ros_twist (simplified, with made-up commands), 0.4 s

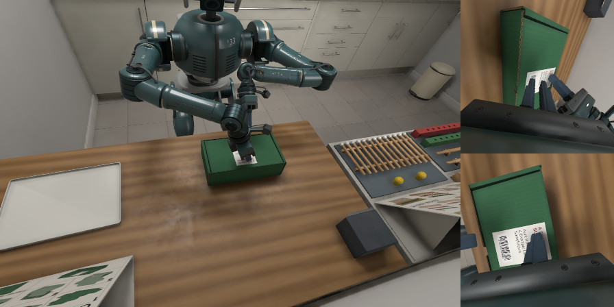R 520 35 96, 2 36 -93, 100 -3 1, 0. L 416 64 125, 70 -8 -71, 70 -8 71, 10. Base. Camera 957 -220 712, -59 25 -77, 27 96 10

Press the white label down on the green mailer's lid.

right_twist: {linear: {x: 0.000, y: 0.000, z: 0.000}, angular: {x: 0.00, y: 0.00, z: 0.00}}
right_gripper: {position: 0.000}
left_twist: {linear: {x: 0.050, y: 0.126, z: -0.039}, angular: {x: 0.01, y: 0.00, z: -0.52}}
left_gripper: {position: 0.010}
cmd_vel: {linear: {x: 0.000, y: 0.000}, angular: {z: 0.000}}
